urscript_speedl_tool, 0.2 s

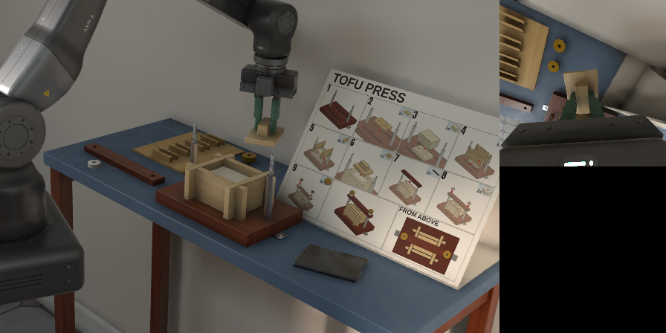R 72 566 1573, 0 100 0, 97 0 -26, 21. Camera 698, 3 39 92, 100 -7 0

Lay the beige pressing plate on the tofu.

speedl(in_tool([-0.105, -0.015, -0.055, -0.01, 0.02, -0.70]), a=5)
rq_move(255)
